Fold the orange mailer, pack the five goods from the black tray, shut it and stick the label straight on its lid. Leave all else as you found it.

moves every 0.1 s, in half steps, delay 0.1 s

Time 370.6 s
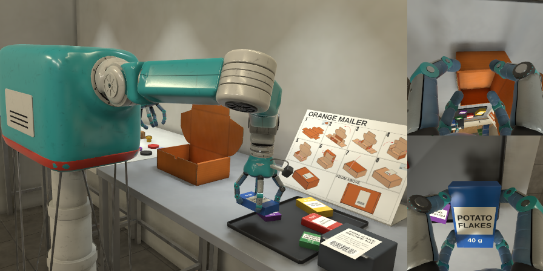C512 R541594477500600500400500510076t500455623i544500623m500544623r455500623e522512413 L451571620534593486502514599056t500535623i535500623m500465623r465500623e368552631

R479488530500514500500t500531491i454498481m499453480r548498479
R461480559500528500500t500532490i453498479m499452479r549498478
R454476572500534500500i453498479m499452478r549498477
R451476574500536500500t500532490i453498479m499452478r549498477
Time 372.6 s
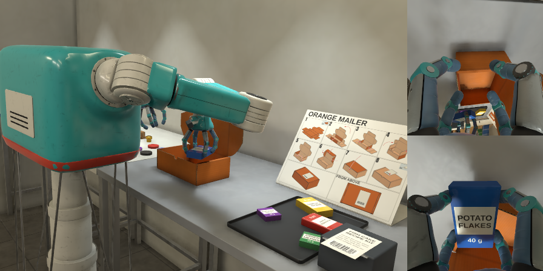C512 R499582558500600499466501594075t500456623i544500623m500544623r456500623e534536492 L451571620534593486502514599056t500535623i535500623m500465623r465500623e368553631

R469504598502526500500i453497479m498453478r548497477
R467504598500526500500i453497479m498453478r548497477
R468506596500526500500i453497479m498453479r548497477
R467506598502528500500i453497479m498453479r548497477
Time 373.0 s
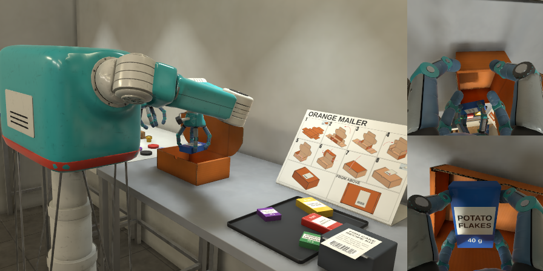C512 R493584579500600499485501599075t500456623i544500623m500544623r456500623e523536511 L451571620534593486502514599056t500535623i535500623m500465623r465500623e368553631

R467504598502528500500i453497479m498453479r549497477
R470504590502524500500i453497479m498453479r549497477
R481500557502514500500i453497479m498453479r549497477
Ri453496479m498453479r549497477
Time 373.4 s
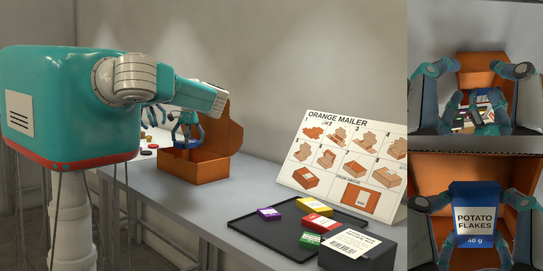C512 R486585599499600499504501600075t500456623i544500623m500544623r456500623e507534528 L451571621534593486502514599056t500535623i535500623m500465623r465500623e368553631

Ri453496479m498453479r549497477
R500498496502500498500t500532490i453496479m498453479r549497477
Ri453496479m498453479r549496477
Ri453496479m498453479r549496477
